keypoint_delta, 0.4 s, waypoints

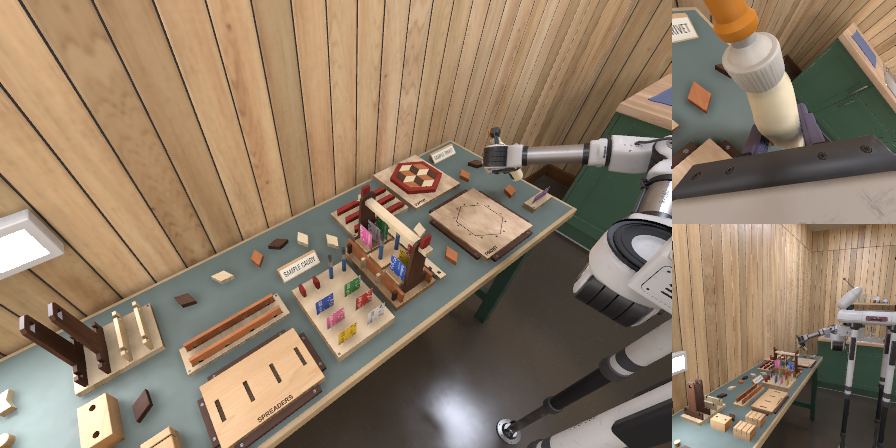R 558 661 913, 56 52 64, 74 -66 -11, 37. Base. Camera 809, -3 72 69, 100 4 0

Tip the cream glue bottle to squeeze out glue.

R498512438533497475475481531 B500500500
